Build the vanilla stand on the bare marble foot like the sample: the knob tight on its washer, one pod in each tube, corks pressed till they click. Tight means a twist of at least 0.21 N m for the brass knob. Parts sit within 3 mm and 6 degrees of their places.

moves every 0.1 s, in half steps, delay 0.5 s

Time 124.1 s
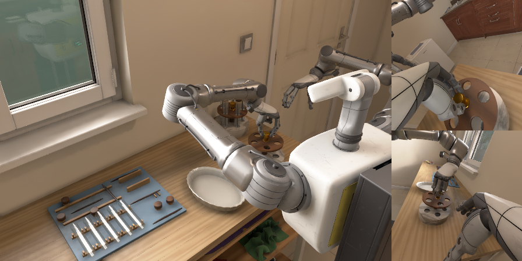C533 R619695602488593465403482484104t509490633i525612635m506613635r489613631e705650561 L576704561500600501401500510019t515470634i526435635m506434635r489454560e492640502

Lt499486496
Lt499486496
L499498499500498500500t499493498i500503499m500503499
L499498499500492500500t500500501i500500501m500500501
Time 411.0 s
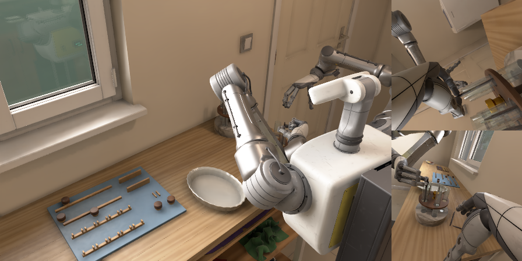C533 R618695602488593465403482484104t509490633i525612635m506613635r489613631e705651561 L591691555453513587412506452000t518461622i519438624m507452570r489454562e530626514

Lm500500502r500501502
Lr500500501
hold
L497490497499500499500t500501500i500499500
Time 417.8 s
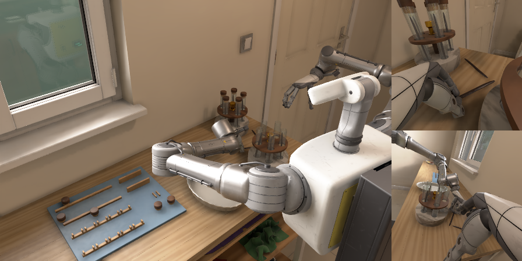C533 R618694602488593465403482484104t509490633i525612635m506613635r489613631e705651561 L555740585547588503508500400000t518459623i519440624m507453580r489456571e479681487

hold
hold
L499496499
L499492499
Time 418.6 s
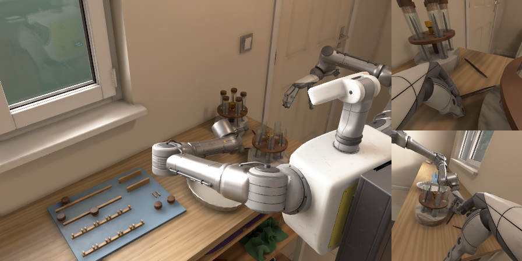C533 R618694602488593465403482484104t509490633i525612635m506613635r489613631e705651561 L555740585547588503508500400000t518459622i519441623m507453574r489455566e479681488

L484466493
L491476494
L496488496
hold
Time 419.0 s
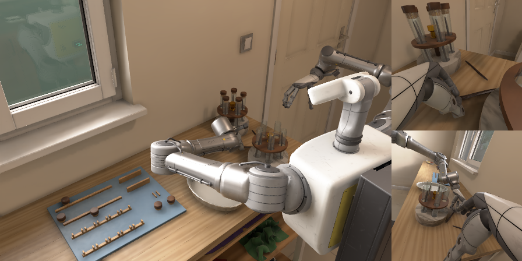C533 R618694602488593465403482484104t509490633i525612635m506613635r489613631e705651561 L554735584547588504508500400000t518459622i519441623m507453574r489455566e477678487

hold
hold
L500480497
L500456497
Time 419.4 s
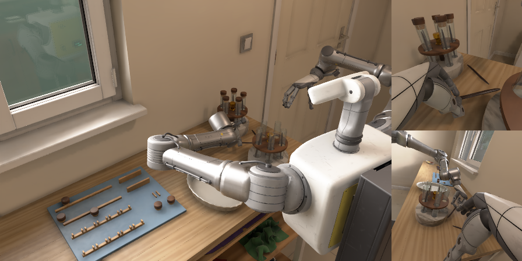C533 R618695602488593465403482484104t509490633i525612635m506613635r489613631e705651561 L551730584547588503508500400000t518459622i519441623m507453574r489455566e475673486

L499420499
L500390497e496416504
Re493504504 L500368497e497398503
L501362496e501396499
L501360496501502501500e507402499
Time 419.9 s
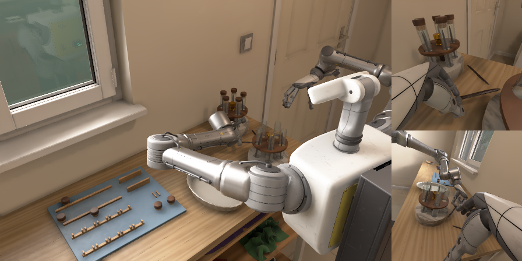C533 R618695602488593465403482484104t509490633i525612635m506613635r489613631e705651561 L551728584547588504508500400000t518459622i519441623m507453574r489455566e475670486

L506360494503504506500e514404500
L518374490509508520500e524406504
L534390486514514534500
L544420481519518544500
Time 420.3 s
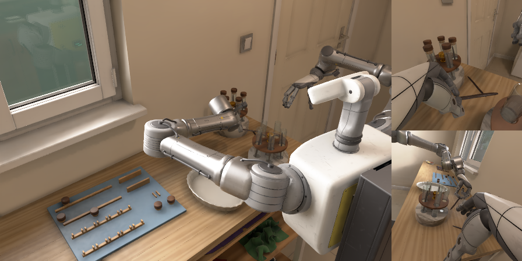C533 R619695602488593465403482484104t509490633i525612635m506613635r489613631e705651561 L551702584547588504508500400000t518459622i519441623m507453574r489455566e474652486

L548450477522520547500
L547470478522520547500
L545476477522520547500
L545478477520520548500
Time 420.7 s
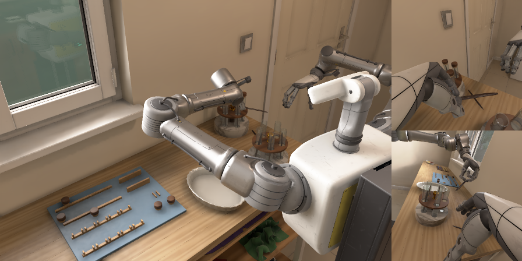C533 R618695602488593465403482484104t509490633i525612635m506613635r489613631e705650561 L554679583539592506504505400000t518459622i519441623m507453574r489455566e478632486

L548478477520520548500e551454519
L548480477522520547500e552454518
L546480476522520547500
L545480477522520547500
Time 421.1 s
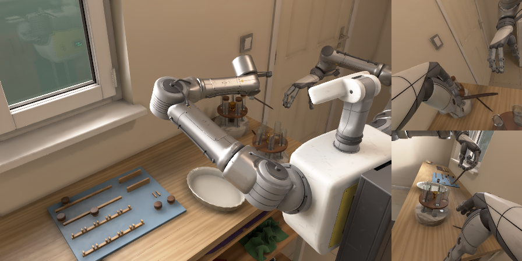C533 R619695602488593465403482484104t509490633i525612635m506613635r489613631e705650561 L562669580509598517487518403000t518459622i519441623m507453574r489455566e485622489

L542482477522520547500
L544482476522520547500
L544484476522520547500
L544486476520520548500e564464512
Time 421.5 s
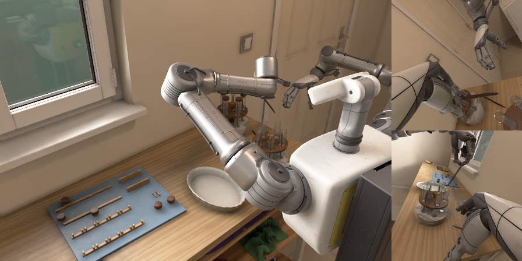C533 R619694602488593465403482484104t509490633i525612635m506613635r489613631e705650561 L572664576476591535463525410000t518459622i519441623m507453574r489455566e496612492

L541490478520518545500t499497499e565468511
L535506481517516539500e558482515
L527520484514514531500
L514526489509508520500
